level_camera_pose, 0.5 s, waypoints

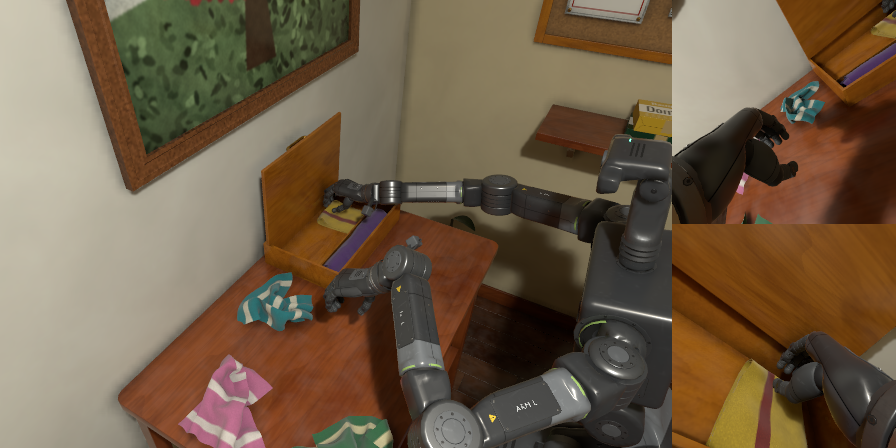R -13 935 1273, -48 84 26, -74 -54 39, 15, tips 15 32 124, 21 62 125, 4 62 125, -13 62 122, -28 64 109. L 34 821 746, -8 100 4, 88 9 -47, 37, tips 15 -21 124, 21 -73 125, 4 -73 125, -13 -73 122, -27 -75 109. Camera 982, 0 62 78, 100 0 0
R497734568452584526426446539015t500500500i500500500m500500500r500500500l500500500 L508705436492600504588509453037t500500500i500500500m500500500r500500500l500500500

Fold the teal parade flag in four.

R496728568444577530432437536014i500501500
